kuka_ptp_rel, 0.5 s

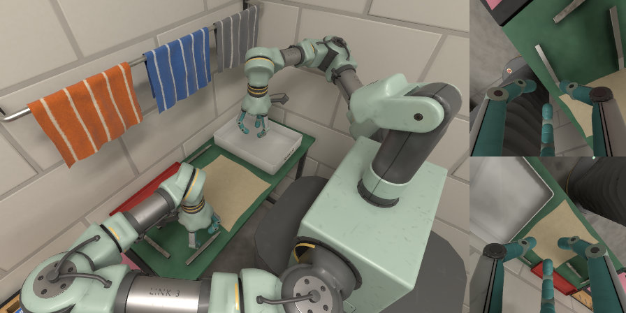R joints 109 44 -89 117 -114 118 109, 426 -192 1067, 4 -1 -100, -27 96 -2, 38, tips 0 -29 146, 23 13 146, -23 13 146. L joints 99 41 -100 133 -118 99 57, 363 160 941, 0 0 -100, 100 -4 0, 42, tips 0 29 146, 25 -14 146, -25 -14 147. Torso joints 348. Base. Camera 49 362 1625, 45 -53 -72, -78 -62 -3

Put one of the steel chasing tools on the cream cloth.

R: PTP_REL {A1 -5.35, A2 -3.61, A3 -2.68, A4 -5.46, A5 -4.93, A6 -6.22, A7 -3.65}
R: GRIP(41.6)
L: PTP_REL {A1 -2.59, A2 -0.20, A3 -1.62, A4 -0.50, A5 -2.82, A6 -1.51, A7 0.24}
L: GRIP(41.7)
